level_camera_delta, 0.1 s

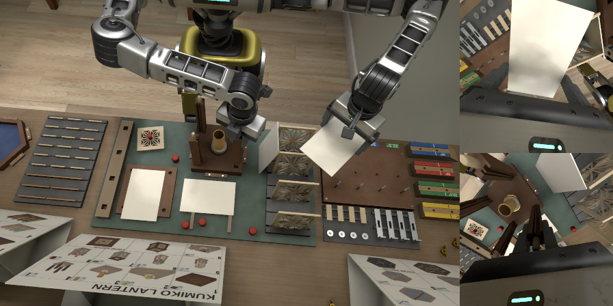R 43 719 401, 0 100 0, 86 0 -50, 24. L 307 688 400, 0 100 0, -69 0 73, 103. Base. Camera 1746, 2 89 45, 100 -3 0

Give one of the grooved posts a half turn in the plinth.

R500501500500465500477 L500500500500500500489 B500500500
